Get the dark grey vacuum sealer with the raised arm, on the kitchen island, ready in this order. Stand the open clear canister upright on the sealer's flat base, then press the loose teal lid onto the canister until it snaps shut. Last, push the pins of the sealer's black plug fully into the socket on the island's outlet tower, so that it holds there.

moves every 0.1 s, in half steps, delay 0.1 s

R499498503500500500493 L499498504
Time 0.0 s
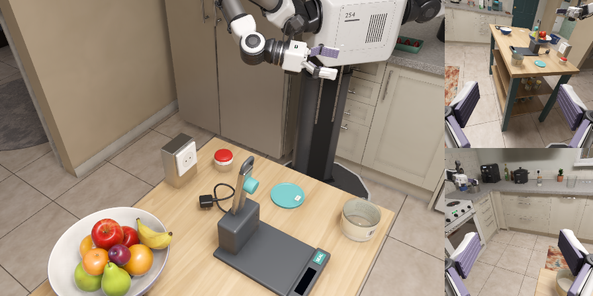C539 R565611473596510474473504404096e490570554 L723626506417514446444484582096e768599612

R506520487501506504500
R519552462506514511487
R528576445509518514500
R533586441509520516494
R533588445510522518500
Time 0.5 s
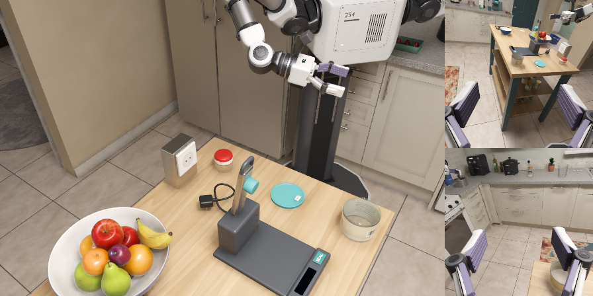C539 R570625463591520465463506407076e501567542 L724626506417514446444484582096e768599612

R532588448510522518493
R530586450510522518500
R530586450510522518494
R532586448510524518500
R531586446508524518493
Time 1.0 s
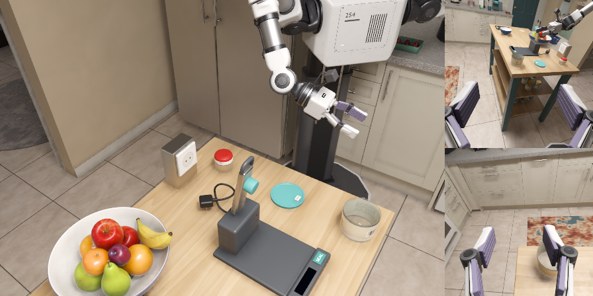C539 R579648448579537451445507417062e522568525 L724626506417514446444484582096e768600612

R530588444508524518500
R528588445507526517494
R527586447506526517500
R528586451506524517495
R526580458506522517500
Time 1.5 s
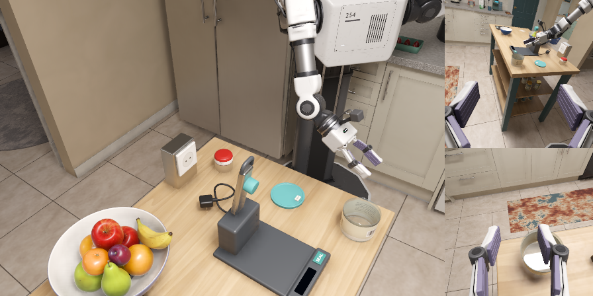C539 R587671434561552440429503430044e546578511 L724626506417514446444484582096e768600613

R525570467506520513500
R517546480505514509500
R506520492
hold
R495498504498502501500
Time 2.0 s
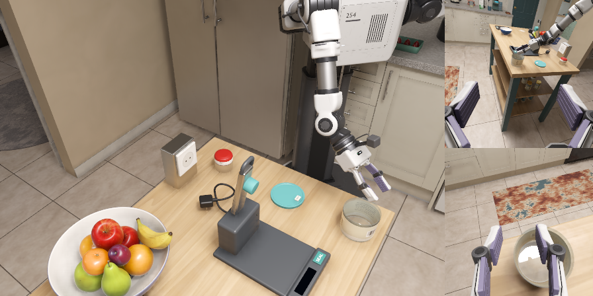C539 R591681429552558437423500437044e556585507 L724626506417514446444484582096e768600613

R497498503
hold
hold
hold
hold
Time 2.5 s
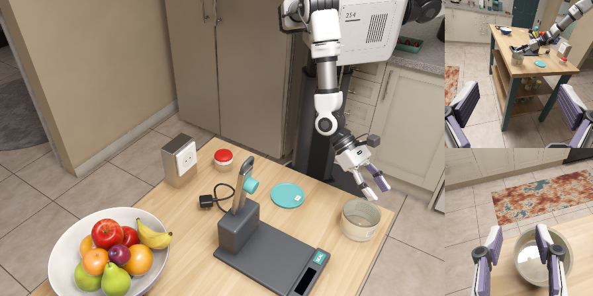C539 R591681429551557436422500437044e556585507 L724626506417514446444484582096e768600613

R493496504
hold
hold
hold
R501532510500500500497
R503564516500500500492
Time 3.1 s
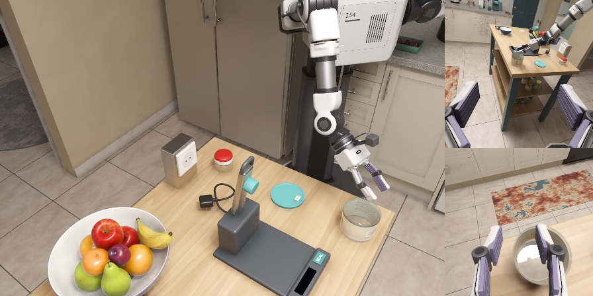C539 R591681429551557436422500437044e556585507 L724626506417514446444484582096e768600612

R503572516
R501556510
R500530506
R497510505
hold
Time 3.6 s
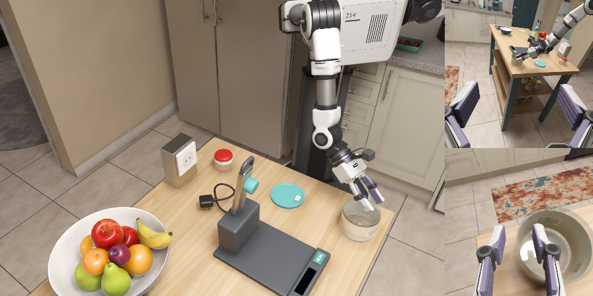C539 R592695431551557436422500437036e558594503 L724626506417514446444484582096e768600613

R497496503500500500464
hold
hold
hold
hold
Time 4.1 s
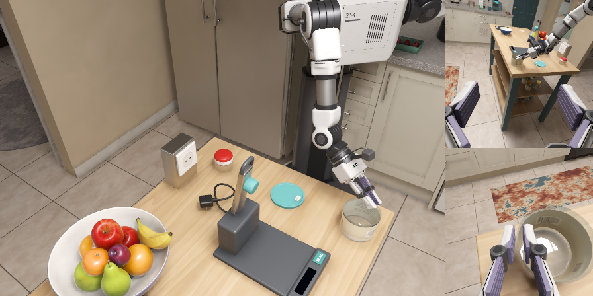C539 R592695431551558436422500437005e558594503 L724626506417514446444484582096e768600613

hold
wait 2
R496468501
R491442499500502500500
R466440486500508500500
R438460470499514498500
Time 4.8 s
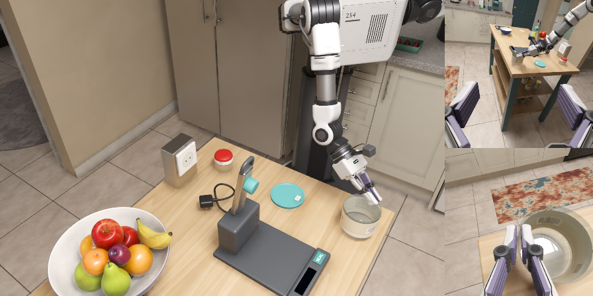C539 R590688431551558436421500438005e555588506 L724626506417514446444484582096e768600613

R415482458499518498500
R404494451500522500500
R401500452500524500500
R401498454498524501500
R402496456499526503500
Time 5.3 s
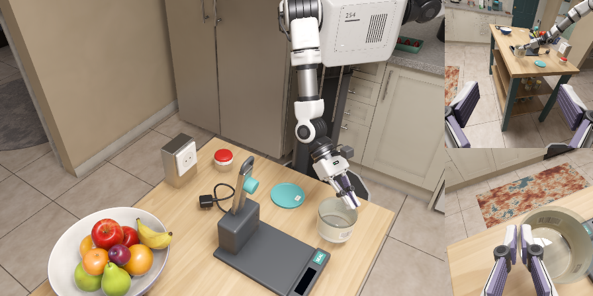C539 R568685419540558428412501452004e541591506 L724626506417514446444484582096e768600613

R402496456499526503500
R400498457498526501500
R398500457498526501500
R406500461500526500500
R416502468501524502500
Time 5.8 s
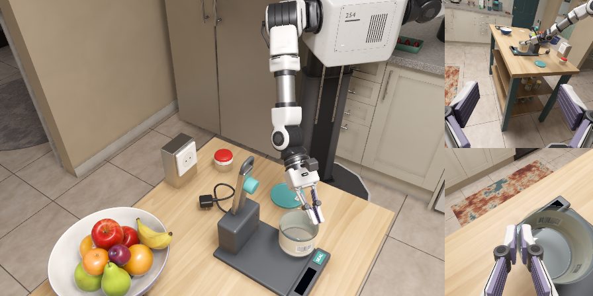C539 R543685408523557421404501472004e531597506 L724626506417514446444484582096e768600613

R440514477499518503500
R467528490
R487530498498504501500
R496524501
R501512502
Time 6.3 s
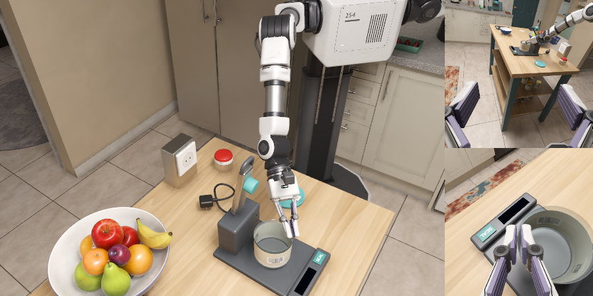C539 R532690403514557419402500483005e530604504 L724626506417514446444484582096e768600613

hold
R499500504
hold
R499500504500500500510
R499500504500500500509
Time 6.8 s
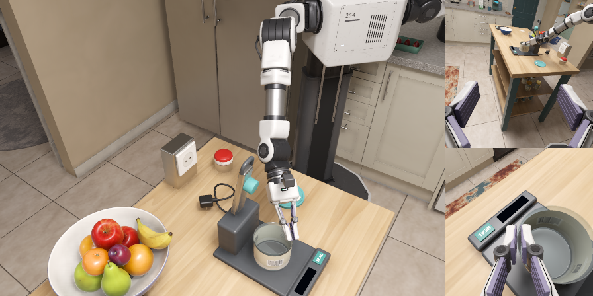C539 R532691403514557419402500483007e530605504 L724626506417514446444484582096e768600613

hold
hold
R499498503500500500514
hold
hold
hold
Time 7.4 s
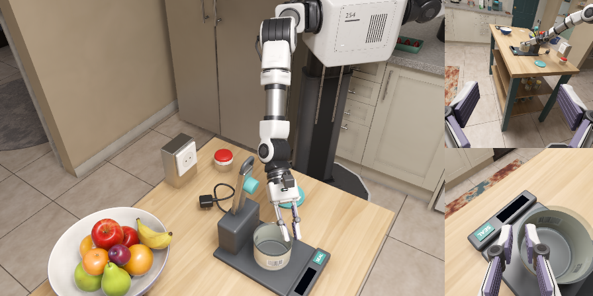C539 R532691403514558419402500483029e530605504 L724626506417514446444484582096e768600613

R499492504
R500462506
R501432508501498502500
R504440518502482512500
R506468525502466525497
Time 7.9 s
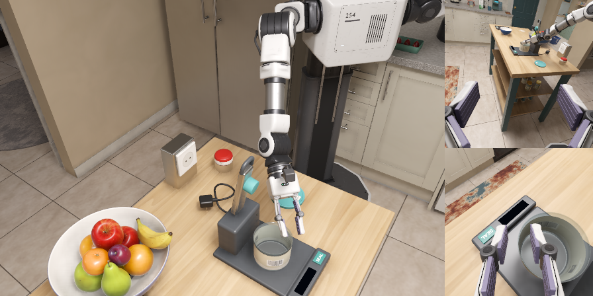C539 R532682404515558420402499481030e528597507 L724626506417514446444484582096e768600613

R508492531503456530500
R510502532504456532496
R510506537504454532500
R509508541506454532500
R508510544507454534500
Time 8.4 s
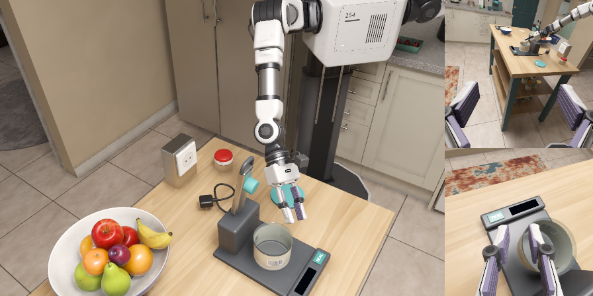C539 R535681411527566430420474446025e524593509 L724626506417514446444484582096e768600612

R508510546507452535496
R506514544508452537500
R503516543508452539500
R505516541510452539500
R505516541510454539497
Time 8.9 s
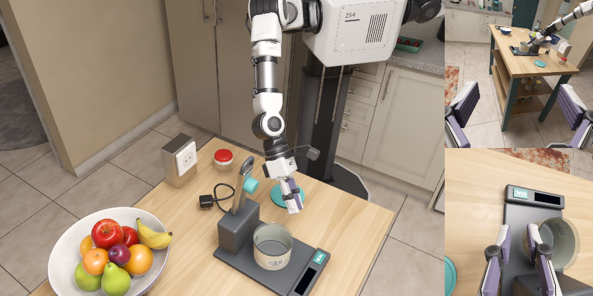C539 R536684422529579446461458418021e524589511 L724626506417514446444484582096e768600613

R504516539511454541500
R503516537511454541500
R502516533511456541500
R502516533511456541496
R502516531513456540500
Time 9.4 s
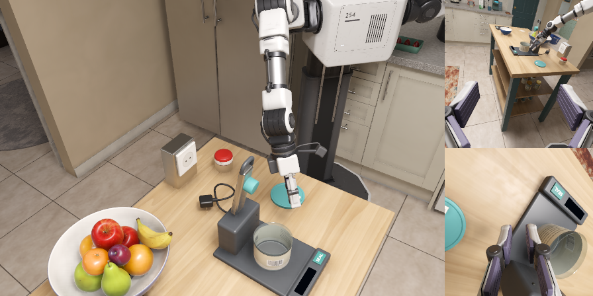C539 R537689430516592463512461409015e530587510 L724626506417514446444484582096e768600613

R502514531513456542500
R499514530513458542500
R498514528513458542497
R498514528513458542500
R498514528514458544500
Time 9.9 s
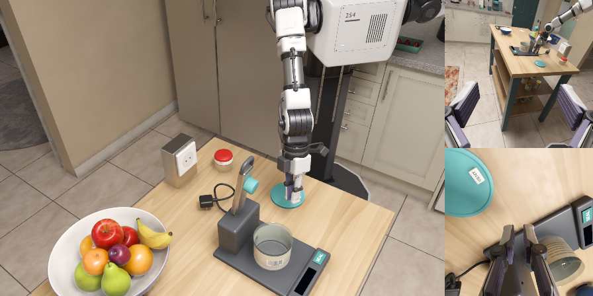C539 R538693437493597476557484419011e540586508 L724626506417514446444484582096e768600613

R497514530516458543500
R495514531516458543500
R495514529518458543500
R493512530518458543497
R492510528517458541500
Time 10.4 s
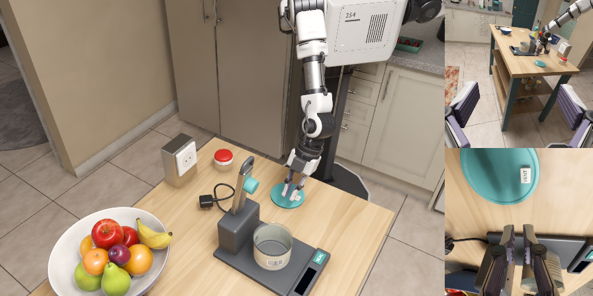C539 R537696444465592481582521447011e552587506 L724626506417514446444484582096e768600613

R492510528517460541500
R492510528517460541500
R492508528517458541500
R494506527517458541500
R496506527517458539493
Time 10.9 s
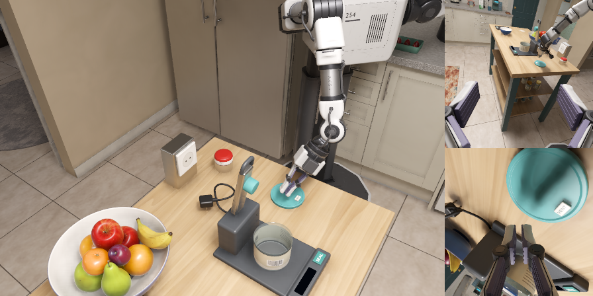C539 R535699451442578477581557485007e562590505 L724626506417514446444484582096e768600613

R499506523517458539500
R502506520516456537500
R506506519516454537500
R507506517515456533500
R506502511509472520500
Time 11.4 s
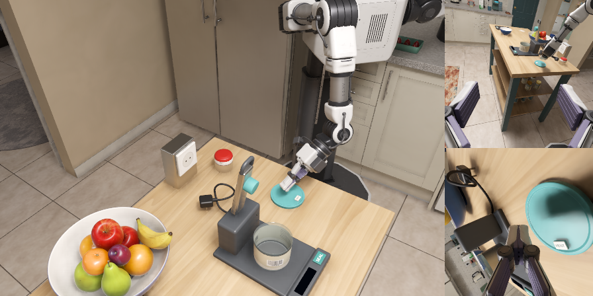C539 R537700456431560461556580524000e570594505 L724626506417514446444484582096e768600613

hold
hold
hold
R502522506500486500500
R507542510500474500500
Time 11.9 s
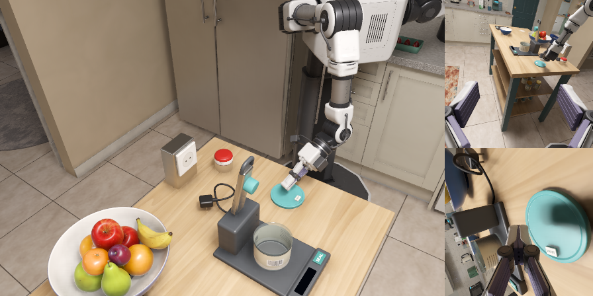C539 R537701456431557456549582530000e571595504 L724626506417514446444484582096e768600613

R506544511500478500500
R501528510500490500500
R493514530
R486504555499498503500
R480504569497500503500
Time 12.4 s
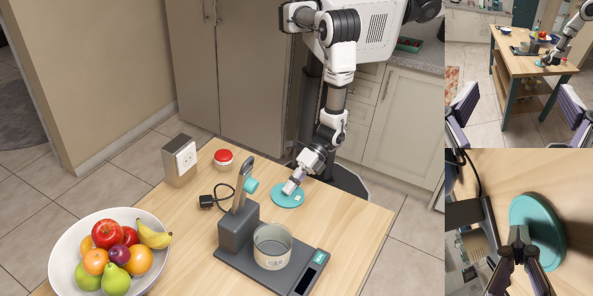C539 R538708461437557447543582536000e570600503 L724626506417514446444484582096e768600612

R479504572497500503500
R478504570499502503500
R477504573499502503500
R479504572499502503500
R479504572499502503500
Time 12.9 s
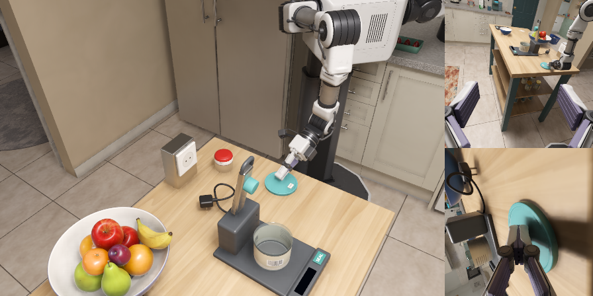C539 R534708478435552445540585534000e570602502 L724626506417514446444484582096e768599612

R478504570499502504500
R479504566499502503500
R485504545499502503500
hold
hold
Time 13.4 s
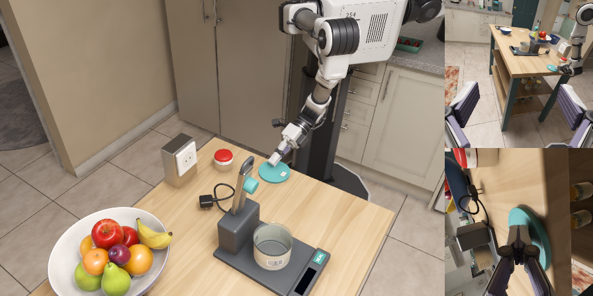C539 R531708492434549443538587532000e571606501 L724626506417514446444484582096e768599612

hold
R497484505494502508500
R501468510487500517500
R517470526480490521500
R535482543476478523500
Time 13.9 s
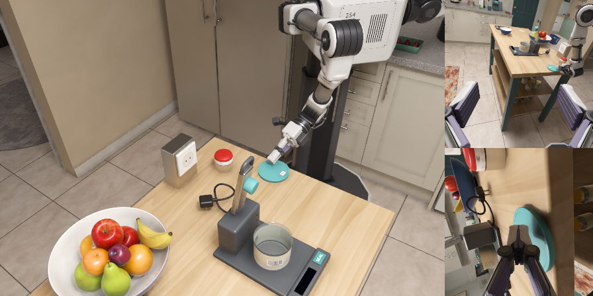C539 R531704494431541441531591526000e578610502 L723626506417514446444484582096e768599612

R544490551474472523500
R544496551474472523518
R531512538481478519500
R516530524485486513540
R503542510492494507500
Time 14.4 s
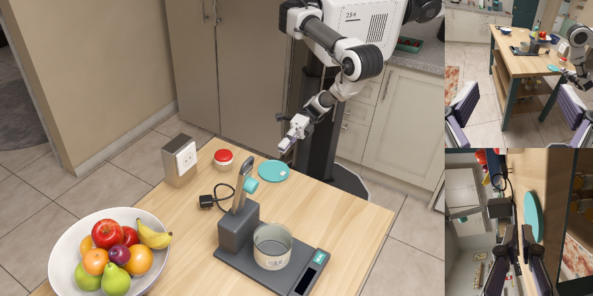C539 R542704504441516421510599513024e591634506 L724626506417514446444484582096e768599612

R496546501495498504500
R496530499
hold
hold
hold
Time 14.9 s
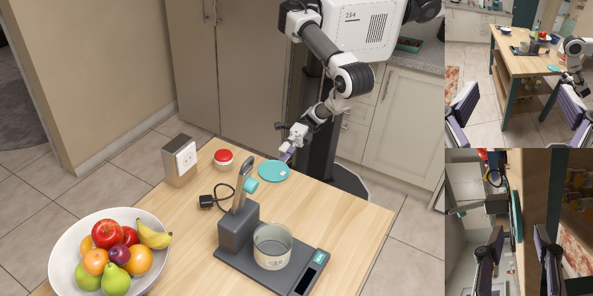C539 R542712505441512420507599509040e588642506 L724626506417514446444484582096e768599612

hold
hold
R498500501
hold
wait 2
R498474501505500496472
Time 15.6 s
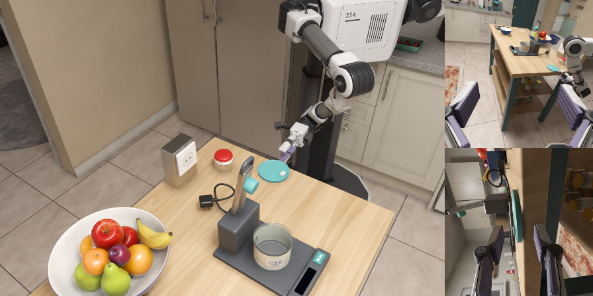C539 R542712505441512420507599510040e588642506 L724626506417514446444484582096e768599612

R494452496512500492467
R486454475517502488500
R473476454520504485486
R466494440524502482500
R463502436523502480495
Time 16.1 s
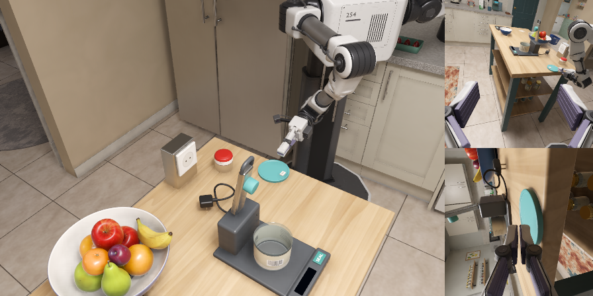C539 R538704496442531424518595525002e579619501 L724626506417514446444484582096e768599612

R465506438524502482500
R470510447520502485500
R481518468513502489500
R493522490
R502518508
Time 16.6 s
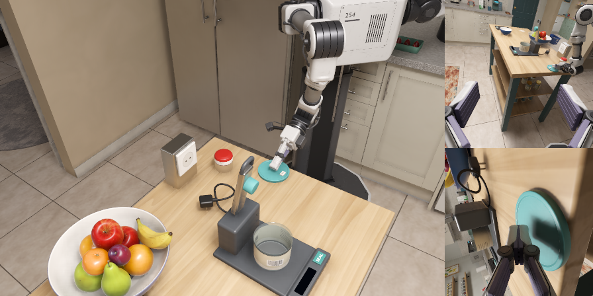C539 R532708485445547431529588537000e561608500 L724626506417514446444484582096e768600613

R510506518
R512506524
R512502524500500500500
R509486522493500504500
R512468524485498511500
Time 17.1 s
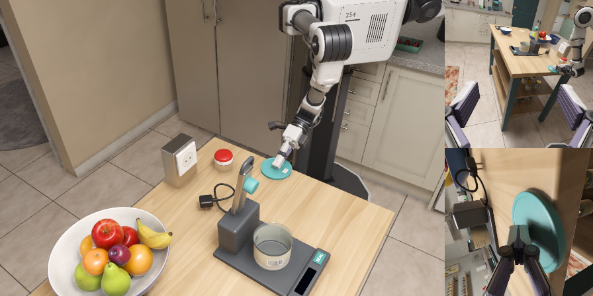C539 R535707489445544429527590535000e569610500 L724626506417514446444484582096e768599612

R529468545475498519500
R545482569468496525515
R550504570468496525500
R536522552473496519538
R515540527483498512500
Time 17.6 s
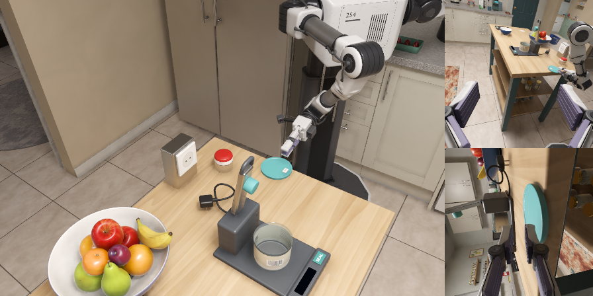C539 R545705502442516420510599513026e594631507 L724626506417514446444484582096e768599612

R499548509
R494534500496500501500
R496514501498500501500
hold
hold
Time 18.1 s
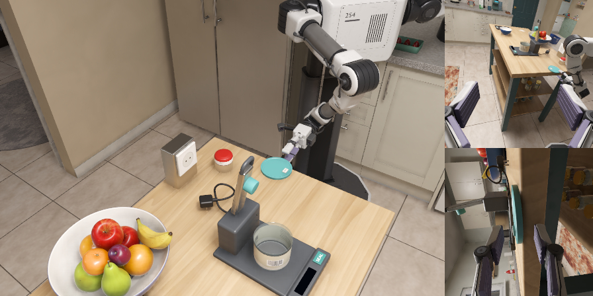C539 R545712503441512420507599510040e592640507 L724626506417514446444484582096e768599612

L497498505
hold
R494500496500500500497
R490498489
R484498482500500500495
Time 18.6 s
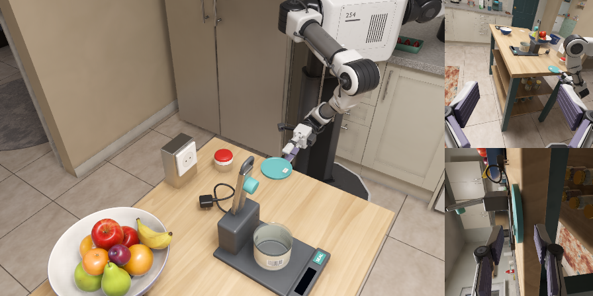C539 R544712502441512420507599510037e591640506 L724626506417514446444484582096e768599612

R481498481
R485500486
R492500494
hold
hold
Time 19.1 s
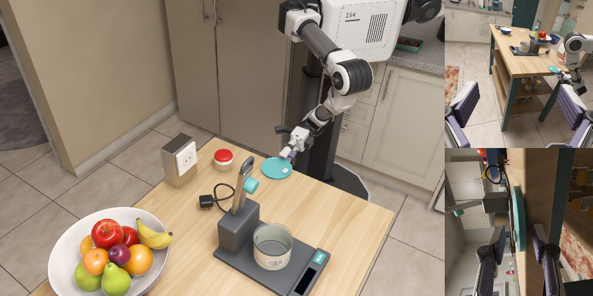C539 R541712499441512420507599510035e586638504 L724626506417514446444484582096e768599612

R499500503499500498465
hold
hold
hold
hold
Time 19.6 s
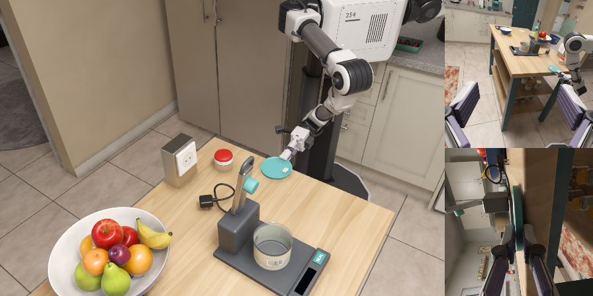C539 R542712499441512420507599509009e586638504 L724626506417514446444484582096e768599612

R496500501502500499500
hold
hold
hold
R498470494
R496444480500500500500
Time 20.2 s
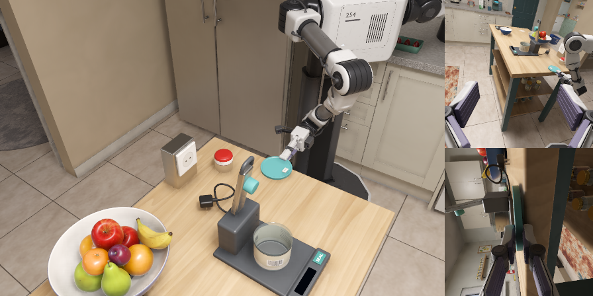C539 R542711499441512420507599510009e586636504 L724626506417514446444484582096e768599612

R494440447498498501500
R491454415494496502500
R492460396494494502500
R495458392495494504500
R498456398495494504500
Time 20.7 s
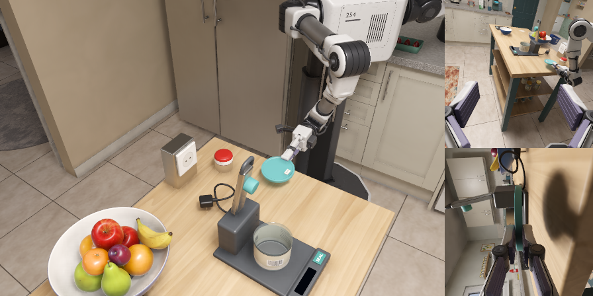C539 R540699480443509418505600508008e577618501 L724626506417514446444484582096e768599612

R501454399495494504500
R504452400496492501500
R503452398496492501500
R502454396497492503500
R500458395497492503500
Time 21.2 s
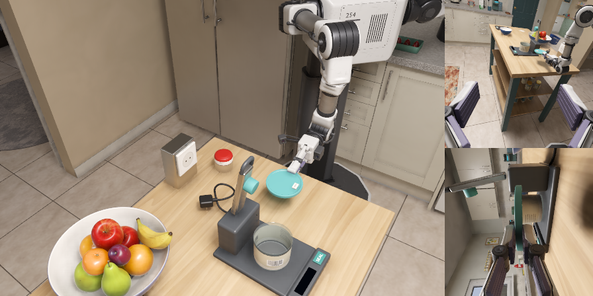C539 R541687453447504415502600504008e568605501 L724626506417514446444484582096e768600612

R493464393494492502500
R485474394494492502500
R467494399496492501500
R453512406496494501500
R445524427496496501500
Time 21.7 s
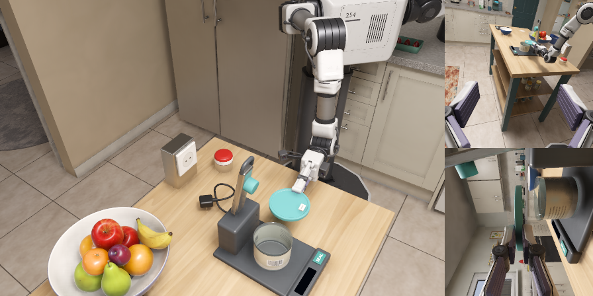C539 R537681426451500413500600500008e558609500 L724626506417514446444484582096e768600613

R448528450496496501500
R467518477498498501500
R486506494
hold
hold
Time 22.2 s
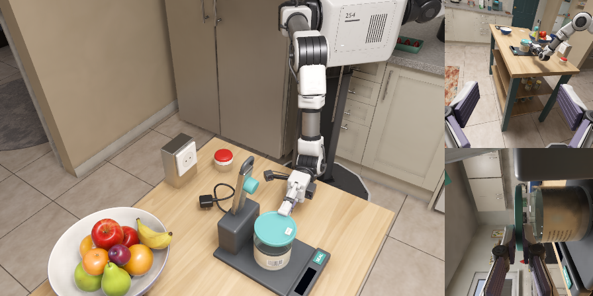C539 R528686416453498412499600498008e552616498 L724626506417514446444484582096e768600613

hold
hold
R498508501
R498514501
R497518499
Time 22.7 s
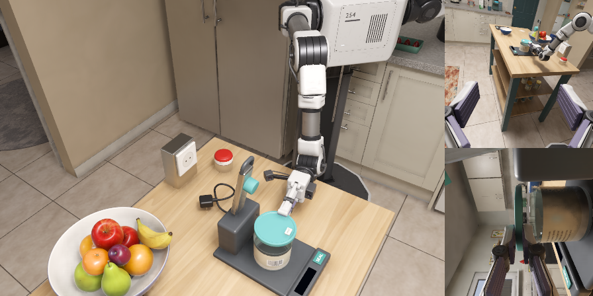C539 R529687416453498412499600498008e553618498 L724626506417514446444484582096e768600613

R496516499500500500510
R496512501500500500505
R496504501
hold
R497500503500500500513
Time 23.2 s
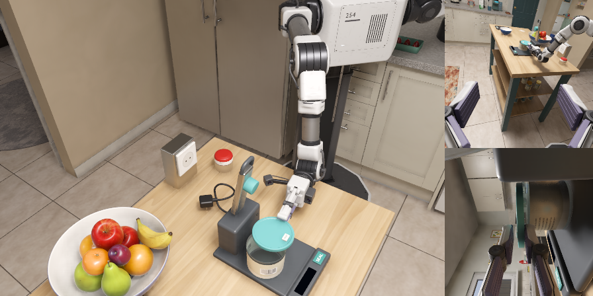C539 R528690415453497412499600498013e553620498 L724626506417514446444484582096e768600613

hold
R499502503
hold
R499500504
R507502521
